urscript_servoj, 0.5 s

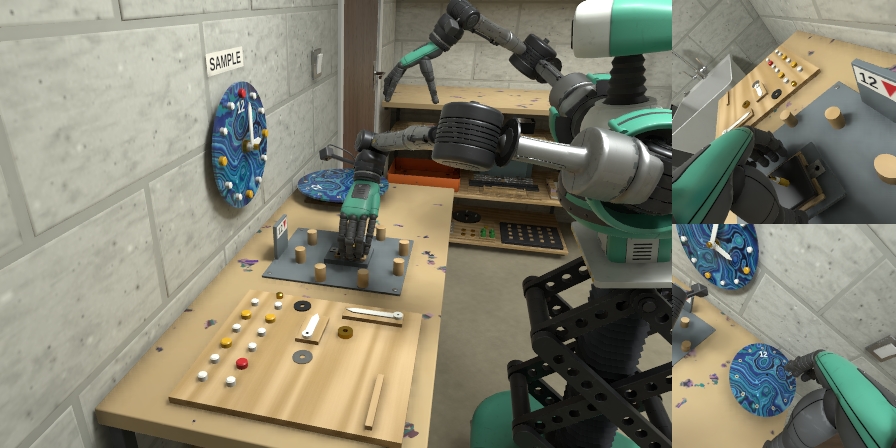R joints 139 62 -96 114 -90 86 -128, 479 -208 295, 0 0 -100, 100 0 0, 96, tips 15 -12 123, 21 106 124, 4 106 125, -13 107 122, -28 104 102. L joints 113 14 -115 78 87 -103 147, 554 118 39, 2 0 -100, -4 -100 0, 70, tips 15 -4 125, 21 -88 126, 4 -89 126, -12 -89 122, -27 -89 109. Torso joints 216. Base. Camera 349 1050 528, 23 -88 -42, -97 -25 0
servoj([2.4244, 1.0804, -1.6790, 1.9975, -1.5756, 1.5031, -2.2257]) # right
rq_move(0) # right
set_thumb([0.015, -0.012, 0.123]) # right
set_index([0.021, 0.106, 0.124]) # right
set_middle([0.004, 0.106, 0.125]) # right
set_ring([-0.013, 0.107, 0.122]) # right
set_little([-0.028, 0.104, 0.102]) # right
servoj([1.9641, 0.2453, -2.0145, 1.3575, 1.5225, -1.7906, 2.5662]) # left
rq_move(70) # left
set_thumb([0.015, -0.004, 0.125]) # left
set_index([0.021, -0.088, 0.126]) # left
set_middle([0.004, -0.089, 0.126]) # left
set_ring([-0.012, -0.089, 0.122]) # left
set_little([-0.027, -0.089, 0.109]) # left
set_torso([0.216])
set_base([0.000, 0.000, 0.0000])

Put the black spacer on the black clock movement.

servoj([2.4227, 1.0816, -1.6803, 1.9993, -1.5770, 1.5016, -2.2249]) # right
servoj([2.0104, 0.2532, -2.0032, 1.3647, 1.5500, -1.8203, 2.5454]) # left
rq_move(73) # left
set_index([0.021, -0.089, 0.126]) # left
set_little([-0.027, -0.090, 0.109]) # left
set_torso([0.217])
set_base([0.000, 0.000, -0.0001])
